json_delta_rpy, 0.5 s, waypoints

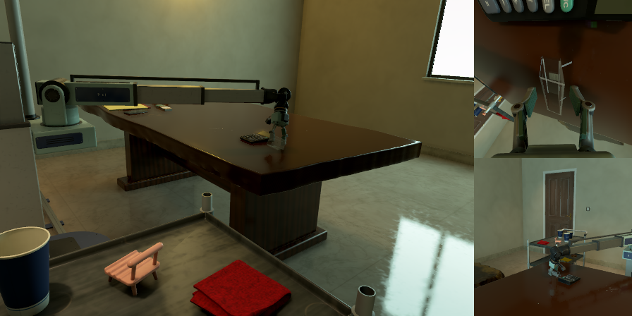R 866 -501 792, -39 -33 -86, 92 -18 -35, 60. Base. Camera -285 -1596 1200, 61 73 -30, 78 -63 4

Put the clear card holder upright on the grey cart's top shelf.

{"arm": {"position": {"x": 0.1, "y": 1.0, "z": 1.0}, "rotation": {"roll": 0.3, "pitch": 0.2, "yaw": 0.0}, "grip": 0.25}, "base": {"forward": 0.0, "left": 0.2, "turn_left": 0.0}}
